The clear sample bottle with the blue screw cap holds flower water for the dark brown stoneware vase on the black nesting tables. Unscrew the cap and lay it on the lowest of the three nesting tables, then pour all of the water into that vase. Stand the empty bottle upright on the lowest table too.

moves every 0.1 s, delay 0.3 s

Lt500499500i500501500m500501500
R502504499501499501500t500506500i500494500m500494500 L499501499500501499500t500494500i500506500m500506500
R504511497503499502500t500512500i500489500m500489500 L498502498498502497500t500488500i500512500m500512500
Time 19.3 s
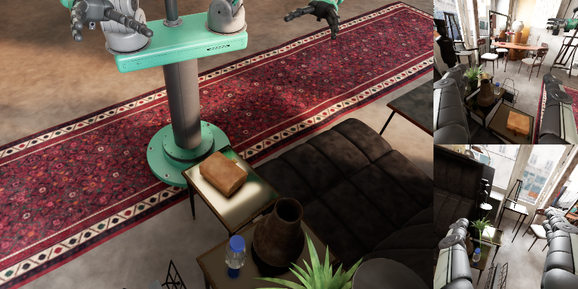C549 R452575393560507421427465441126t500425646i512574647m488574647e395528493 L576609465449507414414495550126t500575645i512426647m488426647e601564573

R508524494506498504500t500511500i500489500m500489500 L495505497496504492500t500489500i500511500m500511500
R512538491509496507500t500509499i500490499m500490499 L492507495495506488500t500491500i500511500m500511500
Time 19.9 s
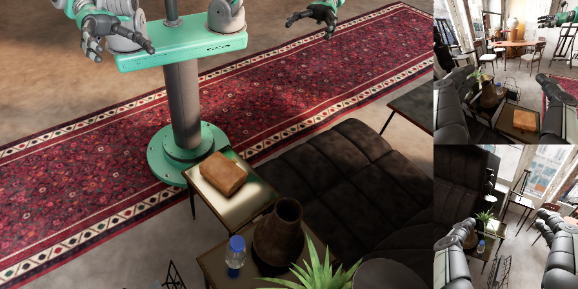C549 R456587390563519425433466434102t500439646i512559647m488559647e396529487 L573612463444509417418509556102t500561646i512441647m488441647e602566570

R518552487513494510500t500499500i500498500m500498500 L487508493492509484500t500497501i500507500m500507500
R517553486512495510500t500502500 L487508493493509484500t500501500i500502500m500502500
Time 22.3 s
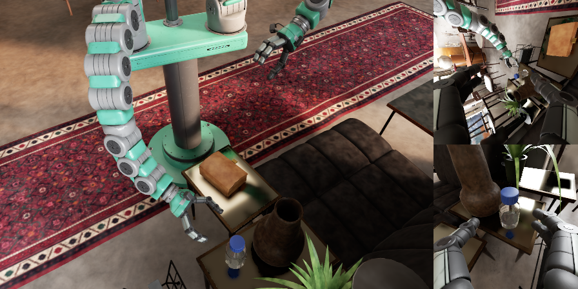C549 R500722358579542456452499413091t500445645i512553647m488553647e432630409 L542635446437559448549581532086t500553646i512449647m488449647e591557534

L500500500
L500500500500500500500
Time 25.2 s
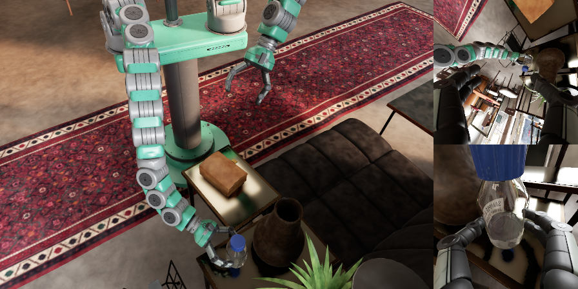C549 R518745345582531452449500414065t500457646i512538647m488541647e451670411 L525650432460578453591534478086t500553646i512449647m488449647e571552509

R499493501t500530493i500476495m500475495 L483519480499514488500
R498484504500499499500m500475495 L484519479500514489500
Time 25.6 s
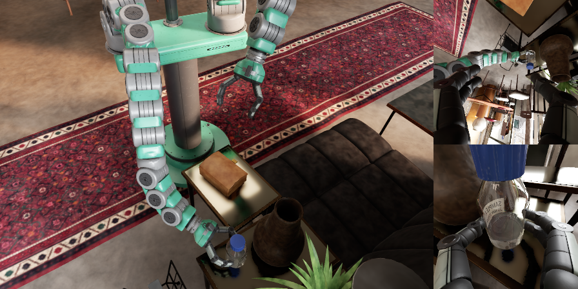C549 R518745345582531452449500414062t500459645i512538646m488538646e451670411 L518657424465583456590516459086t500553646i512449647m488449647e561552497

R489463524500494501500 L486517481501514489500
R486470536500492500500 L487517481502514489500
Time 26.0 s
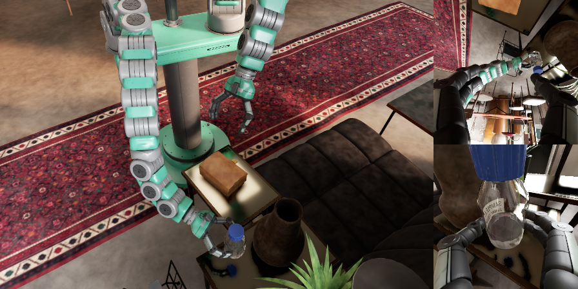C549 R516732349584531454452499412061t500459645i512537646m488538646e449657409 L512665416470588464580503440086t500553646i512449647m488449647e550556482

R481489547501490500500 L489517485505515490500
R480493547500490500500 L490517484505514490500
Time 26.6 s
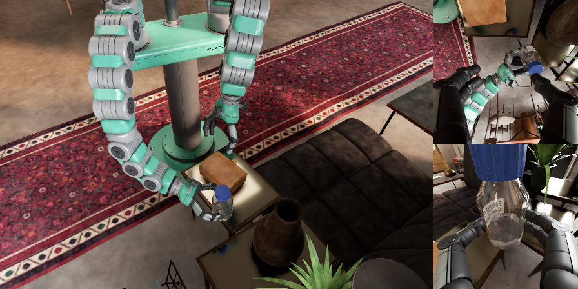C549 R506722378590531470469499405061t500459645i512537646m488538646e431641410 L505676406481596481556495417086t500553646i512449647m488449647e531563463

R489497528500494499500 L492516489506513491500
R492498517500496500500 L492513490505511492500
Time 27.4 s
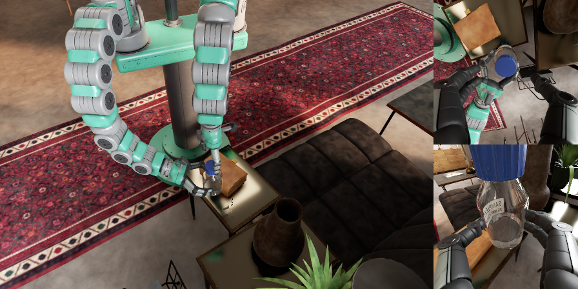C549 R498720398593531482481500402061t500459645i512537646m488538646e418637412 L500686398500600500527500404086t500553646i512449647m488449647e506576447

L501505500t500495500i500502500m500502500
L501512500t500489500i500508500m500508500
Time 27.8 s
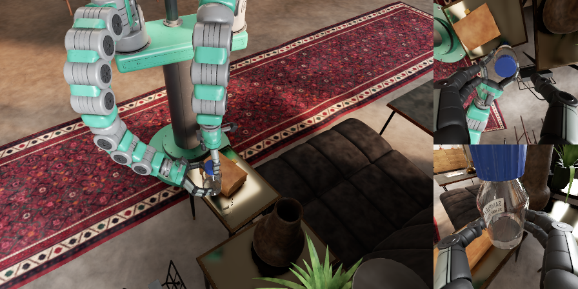C549 R498720398593531483482500402061t500459645i512537646m488538646e417637412 L500686398500600500527500404086t500552646i512449647m488449647e506576447

L501521500i500512500m500512500
L501515500t500497500i500512500m500512500
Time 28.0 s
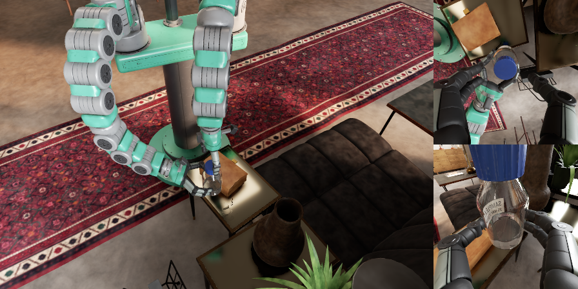C549 R498720398593531483482500402061t500459645i512537646m488538646e417637412 L500690398500600500527500404074t500545646i512454647m488454647e506578446

L501507500t500492500i500512500m500512500
Lt500488500i500512500m500512500
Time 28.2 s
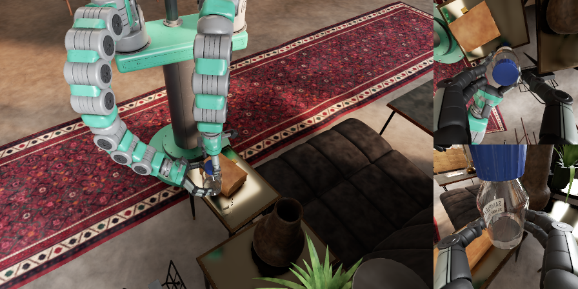C549 R498720398593531483482500402061t500459645i512537646m488538646e417637412 L500693399500600500527500404063t500540646i512460647m488460647e506581445

Lt500488500i500506500m500506500
Lt500498499i500502499m500502499
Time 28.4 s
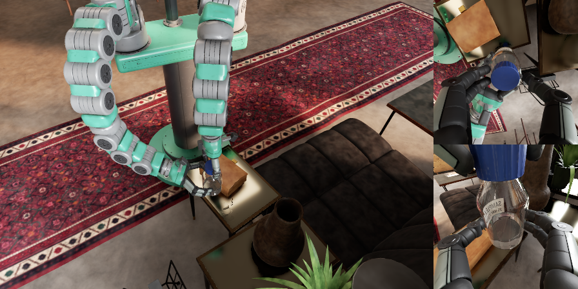C549 R498720398593531483482500402061t500459645i512537646m488538646e417637412 L500697399500600500527500404053t500538646i512468647m488468647e506584444

Lt500489496i500510496m500511496
Lt500479492i500519494m500519494
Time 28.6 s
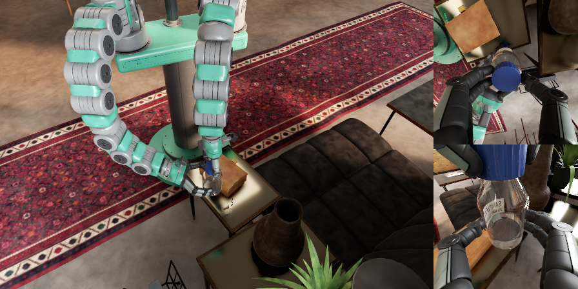C549 R498720398593531483482500402061t500459645i512537646m488538646e417637412 L500698399500600500527500404041t500531646i512474647m488473647e506584444

Lt500473490i500522493m500522493
R500500501 Lm500522493
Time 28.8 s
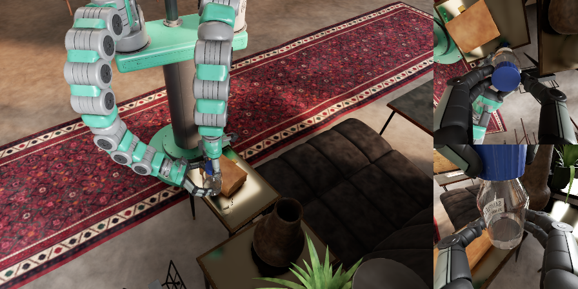C549 R498720398593531483482500402061t500459645i512537646m488538646e417637412 L500698399500600500527500404041t500531646i512473647m488473647e506584444

Lt500473490i500522493m500523492
hold
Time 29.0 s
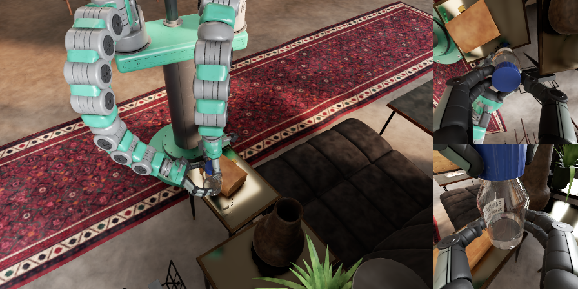C549 R498720398593531483482500402061t500459645i512537646m488538646e417637412 L500698399500600500527500404038t500529645i512475646m488474646e506584444

L500499499
L499499499500496500500
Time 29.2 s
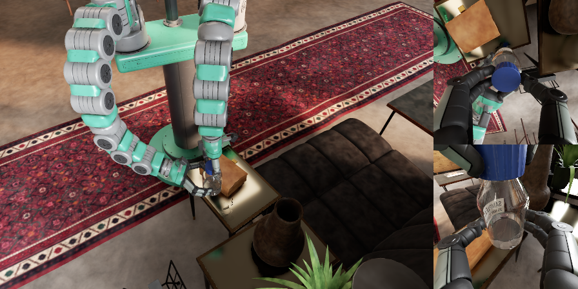C549 R498720398593531483482500402061t500459645i512537646m488538646e417637412 L500698399500600500527500404038t500529645i512475646m488474646e506584444

L498499500500490500500
L499499500500485500500
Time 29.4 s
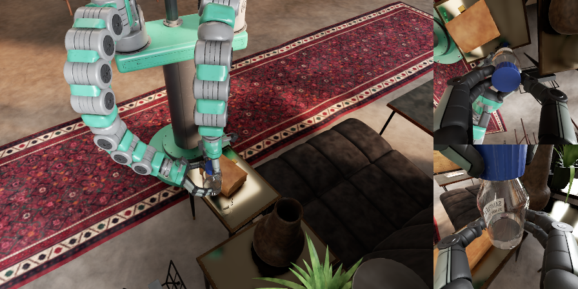C549 R498720399593531483482500402061t500459645i512537646m488538646e417637412 L500698399500600500527500404037t500529645i512475646m488474646e506584444

L500499500500481500500
L500499499500475500500
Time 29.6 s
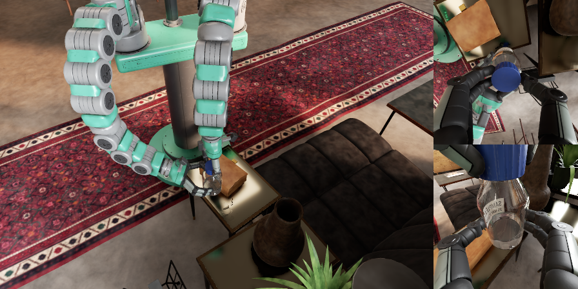C549 R498720399593531483482500402061t500459645i512537646m488538646e417637412 L500698399500600500531500405037t500529645i512475646m488474646e506584444

L500499500499471500500
L500499500499467500500
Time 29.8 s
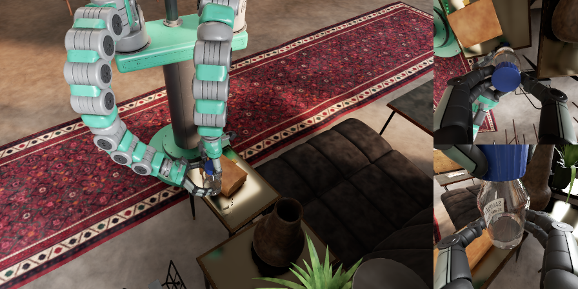C549 R498720399594531483482500402061t500459645i512538647m488538647e417637412 L500698399500600500538500408037t500529645i512475646m488474646e505584444

L499499500500463500500
L499499500500456500500
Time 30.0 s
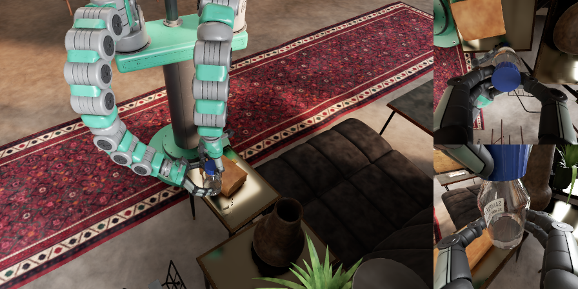C549 R498720399594531484483500401061t500460645i512538647m488539647e418637412 L500698399500600500557500418037t500529645i512475646m488474646e505584444

L499499500500450500500
L499499500500447500500
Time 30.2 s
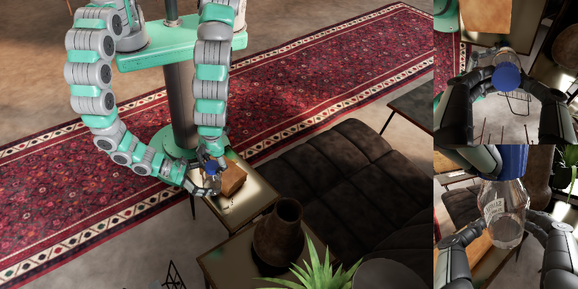C549 R498720399594531484483500401061t500460645i512538647m488538647e418637412 L500698399500600500570500429037t500529645i512475646m488474646e505584444

L499499500500447501500
L499499500500446501500e501502503
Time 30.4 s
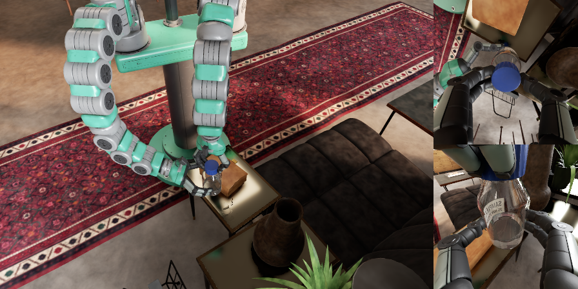C549 R498720399594531483482500402061t500460645i512538647m488538647e417637412 L500698399500600500592500461037t500529645i512475646m488474646e505584444

L499499500500446500500
L499499500500446500500
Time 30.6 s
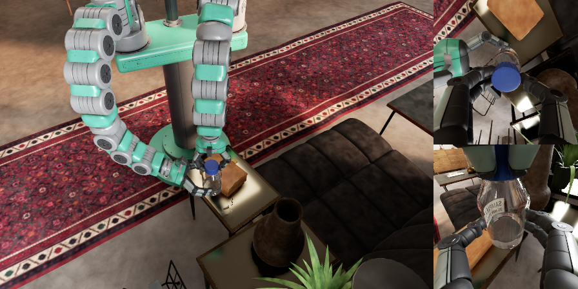C549 R498720399593531483482500402061t500460645i512538647m488538647e417637412 L500697399501600500600499499037t500529645i512475646m488474646e505584444

L499499499500446500500
L499499499500446501500
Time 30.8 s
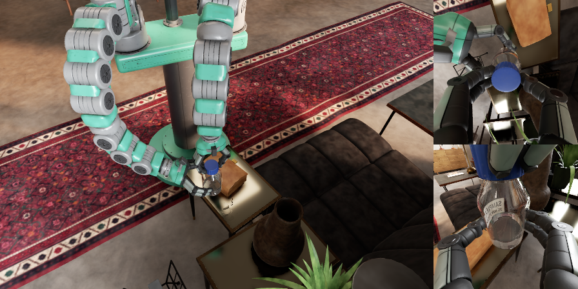C549 R498720399593531483482500402061t500460645i512538647m488538647e417637412 L499697399500600500593500537037t500529645i512475646m488474646e505584444

L499499499499447500500
L500499499499447500500
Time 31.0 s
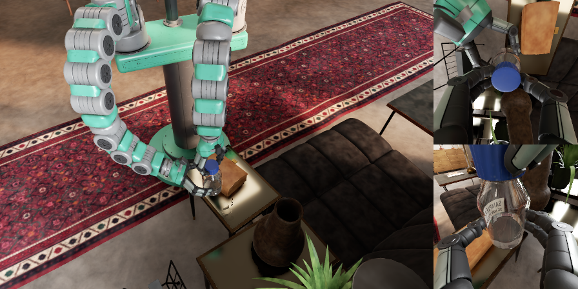C549 R498720399593531483482500402061t500460645i512538647m488538647e417637412 L499697399500600500572500569037t500529645i512475646m488474646e505584445

L500499499500447500500
L500499499500446501500
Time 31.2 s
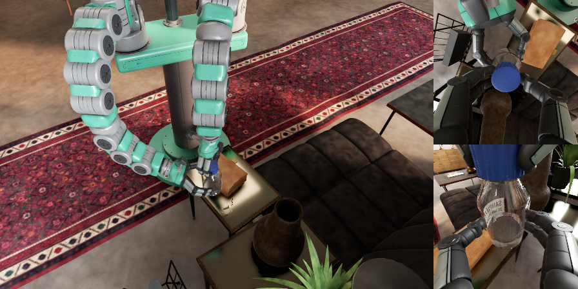C549 R498720399593531483482500402061t500460645i512538647m488538647e417637412 L499697399500600500540500591037t500529645i512475646m488474646e505584444

L500499499500446500500e500503503
L500499499500446500500e499503504
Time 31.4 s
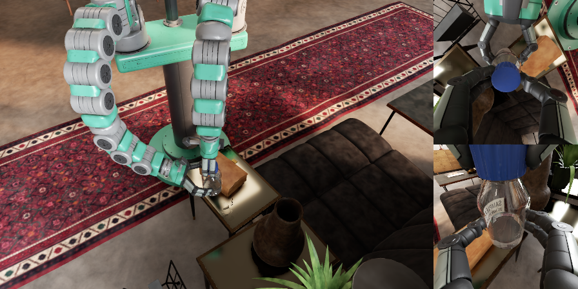C549 R498720399594531483482500402061t500460645i512538647m488538647e417637412 L499697398500600500504500600037t500529645i512475646m488474646e505584445

L500500499500447500500e499503503
L500499500500446500500e500502503
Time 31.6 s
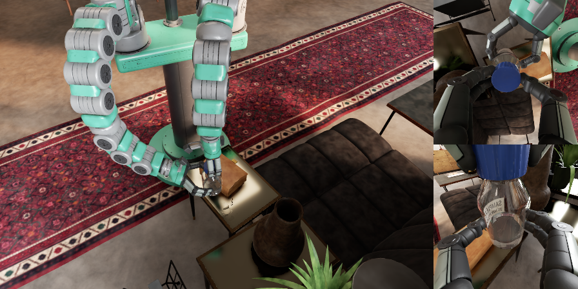C549 R498720399594531483482500402061t500460645i512538647m488538647e417637412 L499697398500600500465500594037t500529645i512475646m488474646e505584444

L500499500500446500500
L500499500500447500500
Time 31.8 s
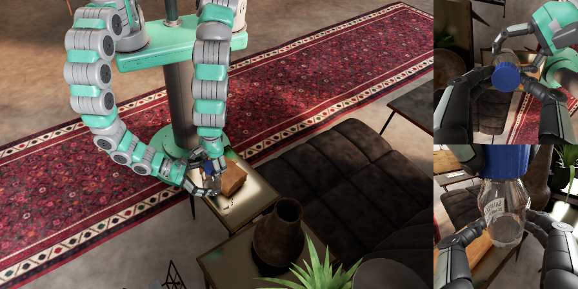C549 R498720398594531483482500402061t500460645i512538647m488538647e417637412 L500697398500600500433500574037t500529645i512475646m488474646e505585445

L501499500500446500500
L501499500500446500500
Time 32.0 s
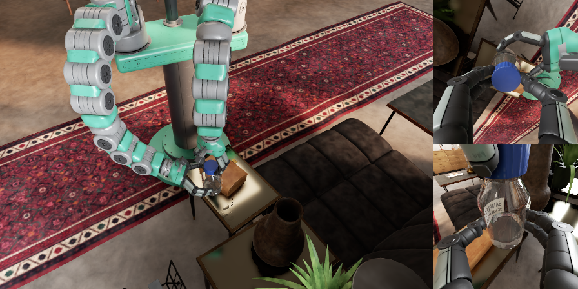C549 R498720399594531483482501402061t500460645i512538647m488538647e417637412 L499697398500600500410500543037t500529645i512475646m488474646e504586446

L501499500500446500500e496506506
L500499500500447500500
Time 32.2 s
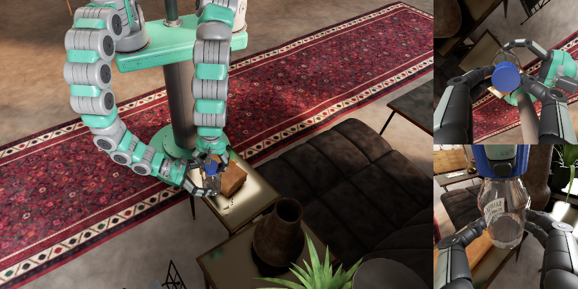C549 R498720398594531483482501402061t500460645i512538647m488538647e417637412 L500697398500600500400500506037t500529645i512475646m488474646e504586446

L500500500500447500500
L500499500500446500500
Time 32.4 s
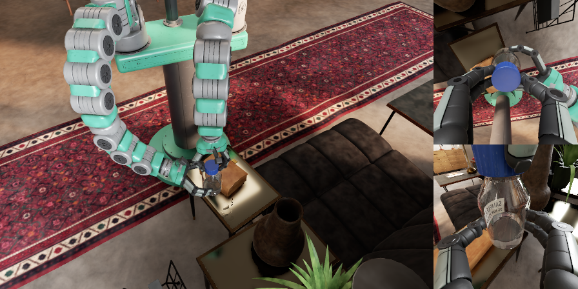C549 R498720398593531483482500402061t500460645i512538647m488538647e417637412 L500697398500600500405500467037t500529645i512475646m488474646e504587447

L500499500500450500500
L500500501500468500500
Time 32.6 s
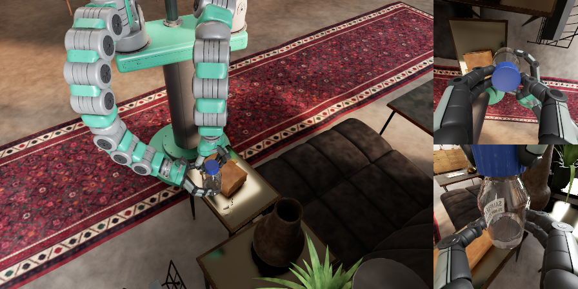C549 R498720399593531483482500402061t500460645i512538647m488538647e417637412 L500697398500600500424500434037t500529645i512475646m488474646e503588448

hold
hold
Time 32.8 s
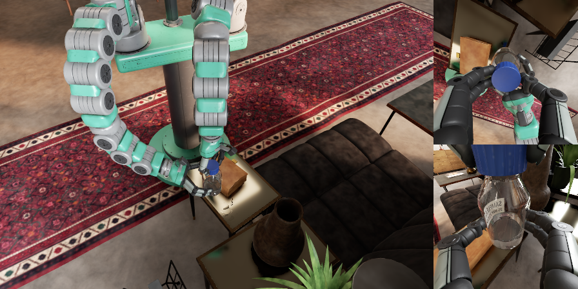C549 R498720398593531483482500402061t500460645i512538647m488538647e417637412 L500697398500600500455500411037t500529645i512475646m488474646e502590450

hold
Lt500480494i500517495m500517495
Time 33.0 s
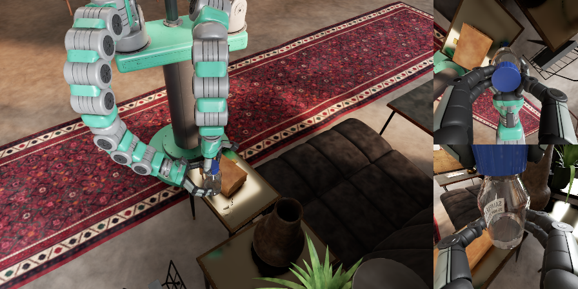C549 R498720399593531483482500402061t500460645i512538647m488538647e417637412 L500697398500600500472500404037t500529645i512475646m488474646e500592451

L500500500500502500500t500493499i500506499m500506499
L500500500500509500500t500501500i500499500m500499500
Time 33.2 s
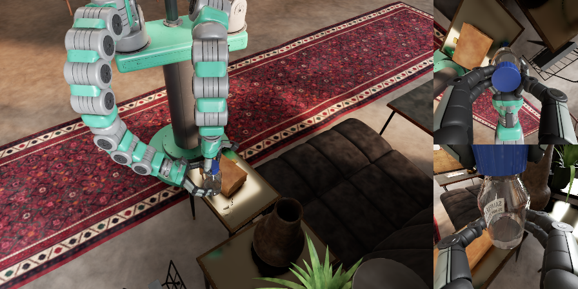C549 R498720399593531483482500402061t500460645i512538647m488538647e417637412 L500697398500600500472500404037t500529645i512475646m488474646e500592451

L500500499499518500500t500501500i500499500m500499500
L500500499499534500500t500501500i500499500m500499500
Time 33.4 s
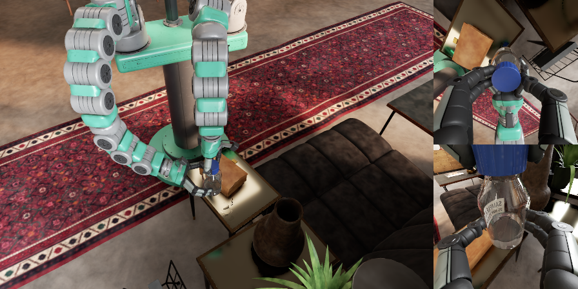C549 R498720399593531483482500402061t500460645i512538647m488538647e417637412 L500697398500600500472500404038t500529645i512475647m488474646e500592451

L501500500500548500500t500502500i500499500m500499500
L500500501500556500500t500505500i500495500m500494500
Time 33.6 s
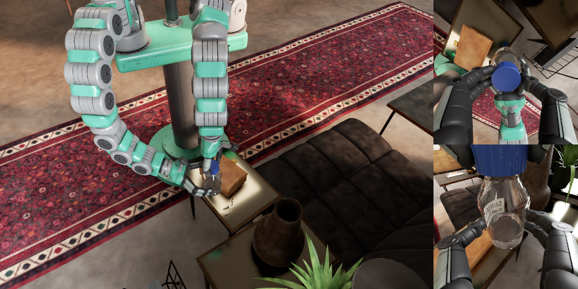C549 R498720399593531483482500402061t500460645i512538647m488538647e417637412 L500697399500600500467500406040t500531645i512474647m488473647e500591451

L500499500500557500500i500493500m500492500
L500499500500557500500i500494499m500493499
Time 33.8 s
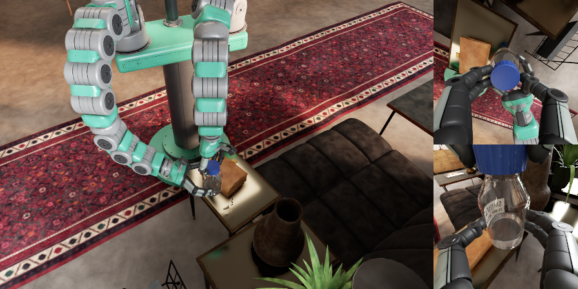C549 R498720399593531483482500402061t500460645i512538647m488538647e418637412 L500697398500600499447500415043t500531645i512471647m488472647e502590450

L500500500501557501500i500497499m500497500
L501500500501557501500
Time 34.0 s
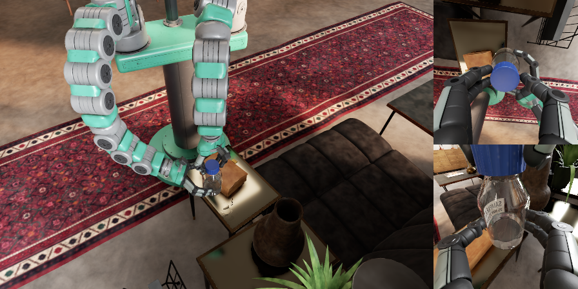C549 R498720399593531483482500402061t500460645i512538647m488538647e417637412 L500697398501600499413500451048t500534645i512469647m488469647e503588448

L500500500500557500500m500501500
L500499500500557500500
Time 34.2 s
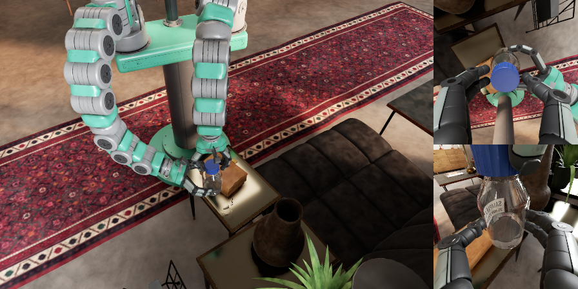C549 R498720399593531483482500402061t500460645i512538647m488538647e417637412 L500697398501600500400501490054t500536645i512465647m488464646e504586447

L500500500500553500500
L500500500500534501500
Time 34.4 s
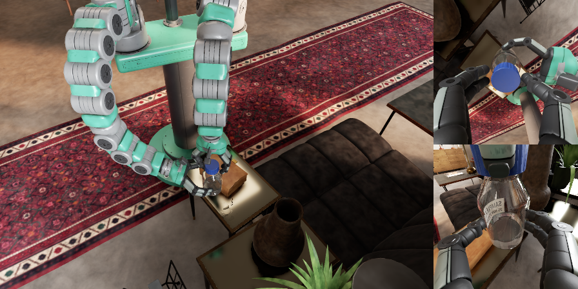C549 R498720399593531483482500402061t500460645i512538647m488538647e418637412 L500697398500600500405500531054t500536645i512465646m488464647e505586446

L500500500500514501500
hold
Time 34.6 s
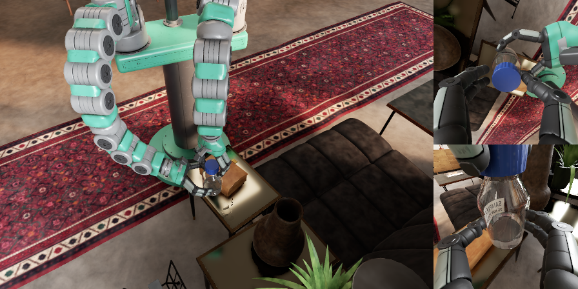C549 R498720399593531483482500402061t500460645i512538647m488538647e417637412 L500697398501600500425500566054t500536645i512465646m488465646e505585445

hold
L500500501t500497500i500502500m500503500
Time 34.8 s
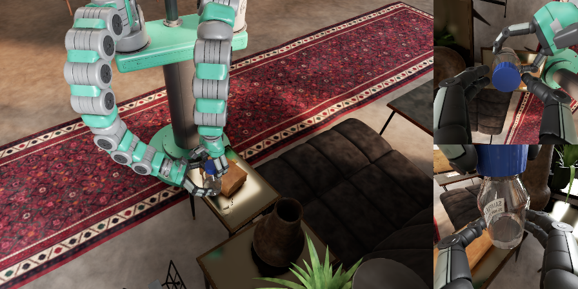C549 R498720399593531483482500402061t500460645i512538647m488538647e417637412 L500697398500600500440500580054t500536645i512465646m488465646e505584445

L501499502t500492500i500508500m500508500
L501499502t500488500i500512500m500512500
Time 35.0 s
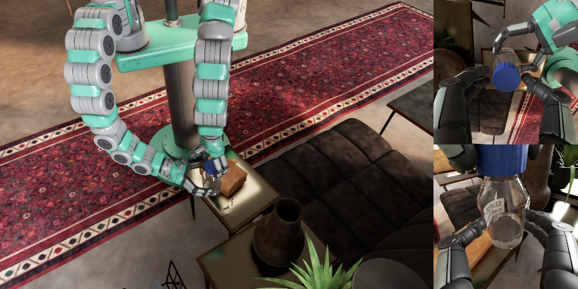C549 R498720399593531483482500402061t500460645i512538647m488538647e417637412 L500697398500600500441500580054t500536645i512465646m488465646e506584445

L500499501500498500500t500489500i500512500m500511500
L500500500500490500500t500496499i500501500m500502500
